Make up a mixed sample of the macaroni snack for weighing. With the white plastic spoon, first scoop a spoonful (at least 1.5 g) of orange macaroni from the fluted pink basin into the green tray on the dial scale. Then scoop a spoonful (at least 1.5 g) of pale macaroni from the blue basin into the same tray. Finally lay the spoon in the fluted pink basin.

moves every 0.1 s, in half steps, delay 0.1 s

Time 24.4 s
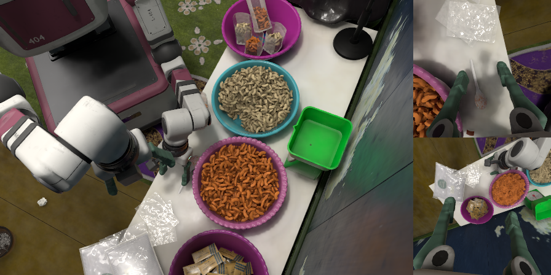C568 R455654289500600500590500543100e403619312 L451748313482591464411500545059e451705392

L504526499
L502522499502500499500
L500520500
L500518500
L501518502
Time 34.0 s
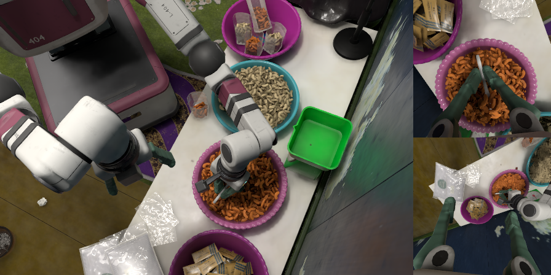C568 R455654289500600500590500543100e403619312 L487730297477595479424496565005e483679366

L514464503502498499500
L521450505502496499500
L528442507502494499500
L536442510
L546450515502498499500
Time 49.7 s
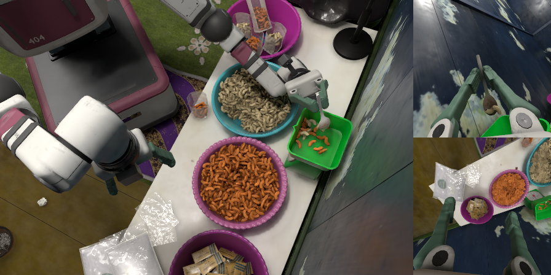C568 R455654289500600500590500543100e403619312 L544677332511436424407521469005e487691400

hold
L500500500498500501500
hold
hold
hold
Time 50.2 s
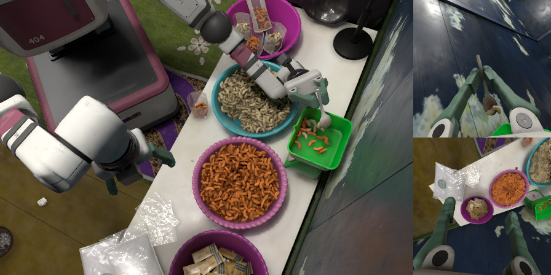C568 R455654289500600500590500543100e403619312 L544675333512432428407519467005e487691399

hold
L504504499
hold
hold
hold
L499504496504502501500
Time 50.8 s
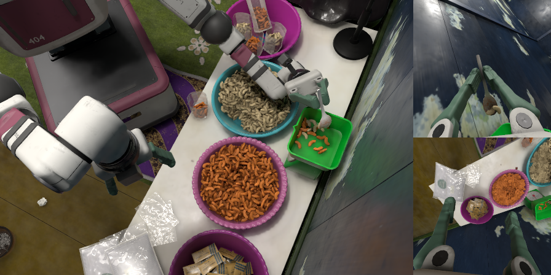C568 R455654289500600500590500543100e403619312 L544675333512432428407519467005e487691398

L495506493511504502500
L491508488520508503500
L488512483529512502500
L482516479533514503500
L473520474534512505500
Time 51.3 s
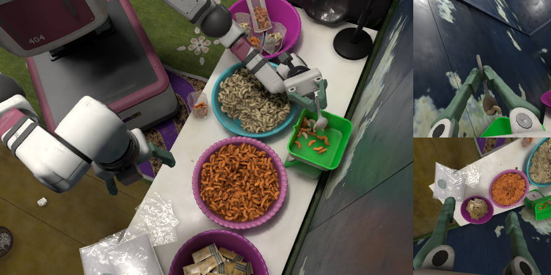C568 R455654289500600500590500543100e403619312 L543676330509443418405521475005e487691405

L462526467536510504500
L450530463535512502500
L439536456533512503500
L434542452534510505500
L435542451536508504500
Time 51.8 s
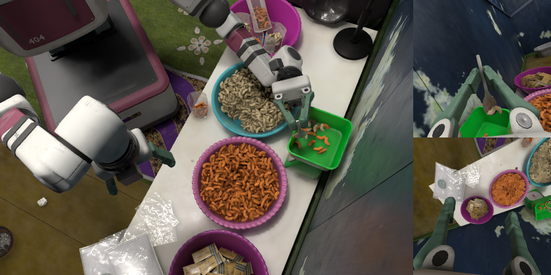C568 R455654289500600500590500543100e403619312 L531683320501472404403522493005e485693413

L439542454536508504500
L447540460536508504500
L455540463538506505500
L461540468538506505500
L464540471537506503500
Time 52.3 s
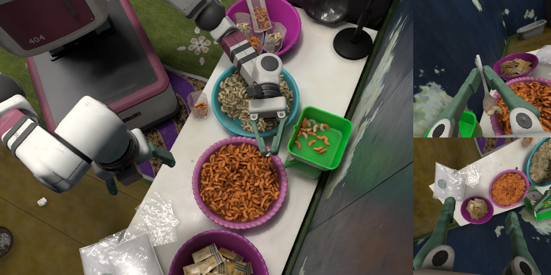C568 R455654289500600500590500543100e403619312 L515693308496505400402518505005e483695412

L469542473537506503500
L472544476538506505500
L475544477538506505500
L476544481537504503500
L477544483537504503500
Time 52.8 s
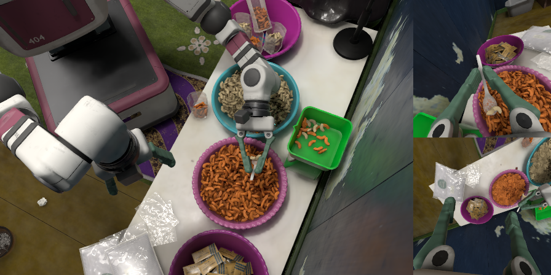C568 R455654289500600500590500543100e403619312 L507704301491537408402511514005e487692406

L479544484537504503500
L479546484537502503500
L478546487537502503500
L479550489537502502500
L479552490537502502500
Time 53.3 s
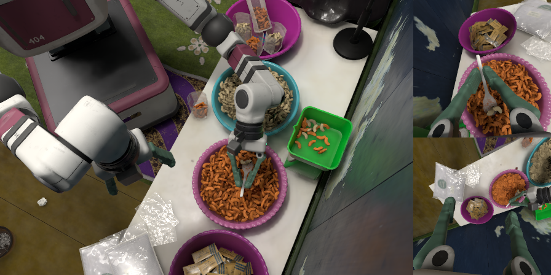C568 R455654289500600500590500543100e403619312 L501716297487566426402502519005e488689393

L483554494535502502500
L486552497530502502500
L492548501521502499500
L497542503514502497500
L499534504510500498500
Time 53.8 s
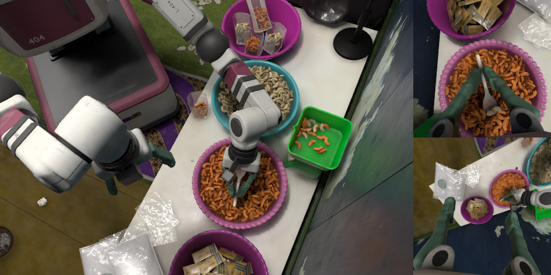C568 R455654289500600500590500543100e403619312 L497730295485584448402496520005e485687380

L499528504508500499500
L501518504
hold
hold
hold
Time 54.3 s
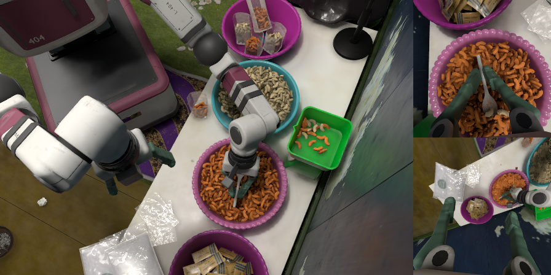C568 R455654289500600500590500543100e403619312 L496735296486587453402495520005e484687378

L499502498500500500512
hold
hold
hold
hold
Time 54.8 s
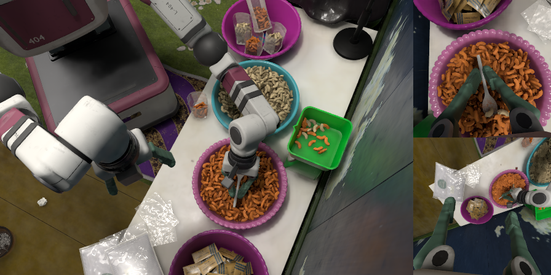C568 R455654289500600500590500543100e403619312 L496735296486587454402495520005e484686378

hold
L502502499
hold
L502494499500500500512
L500482500497500499500
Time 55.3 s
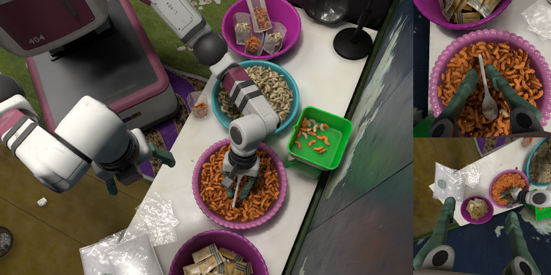C568 R455654289500600500590500543100e403619312 L497735296486587453402495520018e484686378

L500462500494500500535
L501444502492500503500
L501434502492500503540
L500430500490500502540
L500440500492500501540
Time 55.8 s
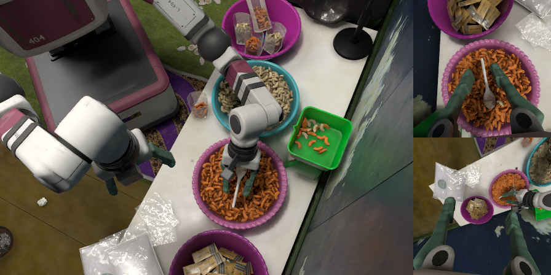C568 R455654289500600500590500543100e403619312 L497723296486585449402496520039e487685381

L500456500494500502540
L500474500496500501540
L500490500498500501535
hold
hold
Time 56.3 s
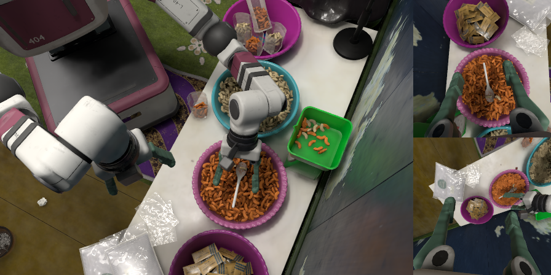C568 R455654289500600500590500543100e403619312 L497712297485582445402496520083e490683383

hold
hold
hold
hold
hold
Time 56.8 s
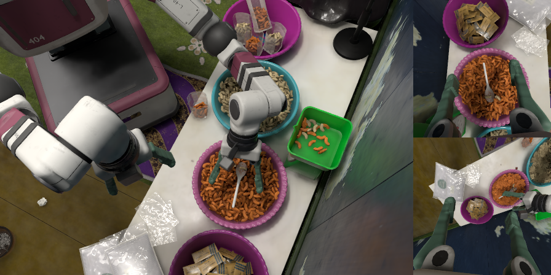C568 R455654289500600500590500543100e403619312 L497712297485582445402496520100e490683383

hold
hold
hold
hold
hold
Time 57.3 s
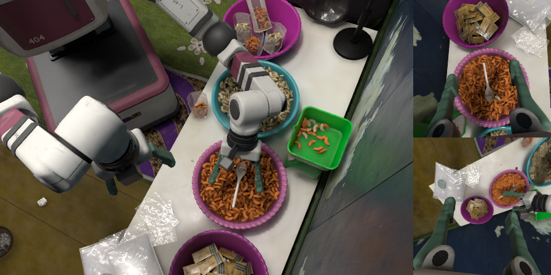C568 R455654289500600500590500543100e403619312 L497712297485582445402496520100e490683383

hold
hold
hold
hold
hold
